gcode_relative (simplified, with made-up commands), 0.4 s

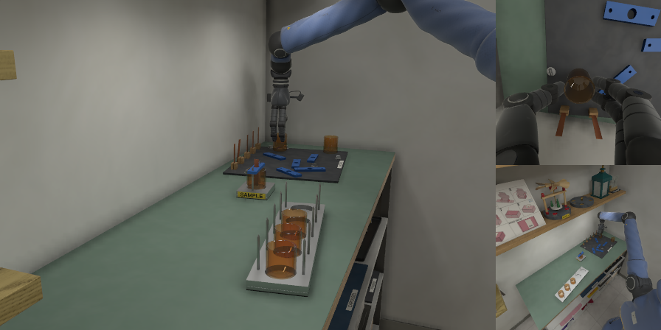R 137 -1172 75, 0 0 -100, 66 75 0, 45, tips 0 -34 176, 15 33 178, -15 33 177. Base. Camera 1081 323 415, -46 -85 -25, -88 47 0

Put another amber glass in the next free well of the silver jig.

G91 G1 X27.3 Y51.4 Z29.7 A0.0 B0.0 C0.0 S29.6
